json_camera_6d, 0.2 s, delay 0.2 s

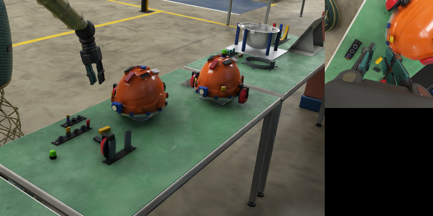R -299 -133 1810, 17 90 39, 96 -5 -28, 29. Base. Camera 875, 5 -90 -43
{"arm": {"position": [-0.299, -0.133, 1.810], "rotation": [0.234, -0.423, 0.875, 0.958, -0.053, -0.282], "gripper": 0.029}, "base": [0.000, 0.000, 0.000]}

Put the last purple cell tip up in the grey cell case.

{"arm": {"position": [-0.385, -0.053, 1.793], "rotation": [0.081, -0.422, 0.903, 0.997, 0.022, -0.079], "gripper": 0.029}, "base": [0.000, 0.000, 0.000]}
